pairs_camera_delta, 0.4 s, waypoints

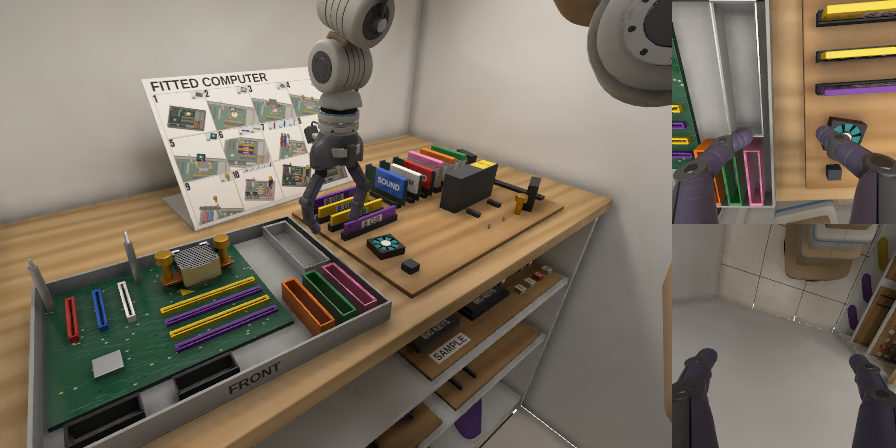R 885 -119 250, -2 87 49, -79 -31 53, 126, tips 0 -74 146, 0 74 147. L -1 -8 621, -3 87 49, 80 -27 54, 62, tips 0 40 146, 0 -39 146. Base. Camera 378, 2 -87 -49

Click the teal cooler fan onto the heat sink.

R: position x=+0 y=+0 z=+0 rotation rx=-0.1 ry=+0.0 rz=+0.0 | L: position x=+83 y=+15 z=+31 rotation rx=-0.3 ry=+9.2 rz=+4.5 grip=+1 thumb thumb_x=+0 thumb_y=+1 thumb_z=+0 index index_x=+0 index_y=+0 index_z=+0
